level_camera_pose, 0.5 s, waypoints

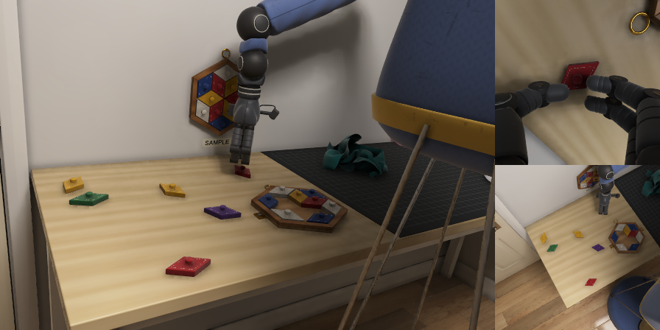R 26 376 1076, 0 100 1, -9 1 -100, 20, tips 0 -22 159, 15 20 160, -15 21 160. Base. Camera 1216, 4 34 94, 99 -12 0
R507594519500600501491501400020t500500500i500500500m500500500 B500500500

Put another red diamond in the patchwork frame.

R506598519500600501491501400015t500504500i500496500m500497500
